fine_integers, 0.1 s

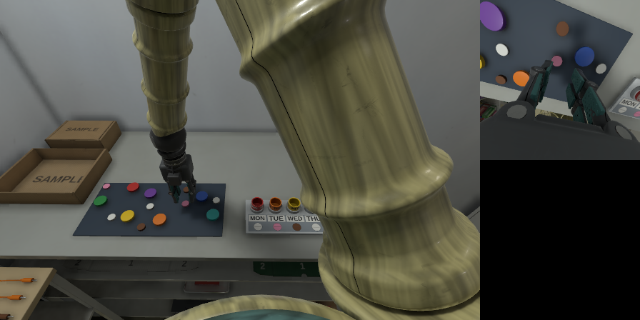R 608 -56 85, 0 0 -100, -40 -92 0, 37. Base. Head -24 42. Camera 126 -34 638, 67 -31 -67, -41 -91 0
60754,-5556,8468,30715,-6461,-38,3725,0,0,0,-4255,7383

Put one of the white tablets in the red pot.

63149,-609,8543,30771,-6564,-19,3723,11,1,0,-4226,7383
